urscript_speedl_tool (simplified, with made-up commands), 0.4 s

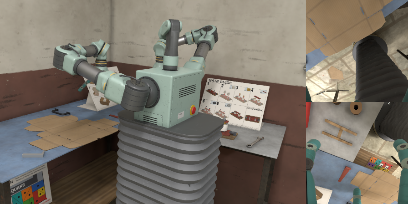R 55 343 1683, 0 100 -1, -56 -1 -83, 142, tips 0 -82 147, 71 41 147, -71 41 147. L -256 355 1457, 0 100 0, 56 0 83, 142, tips 0 109 127, 96 -55 129, -96 -55 129. Base. Camera 590, 1 25 97, 100 -6 0

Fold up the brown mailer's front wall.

right: speedl(in_tool([-0.001, 0.003, -0.001, 0.00, 0.00, 0.00]), a=5)
right: rq_move(0)
right: set_thumb([0.000, 0.000, 0.000])
right: set_index([0.000, 0.000, 0.000])
right: set_middle([0.000, 0.000, 0.000])
left: speedl(in_tool([0.046, -0.123, 0.094, 0.04, -0.20, -1.10]), a=5)
left: rq_move(0)
left: set_thumb([0.000, 0.000, 0.000])
left: set_index([0.000, 0.000, 0.000])
left: set_middle([0.000, 0.000, 0.000])
set_base([0.000, 0.000, 0.000])
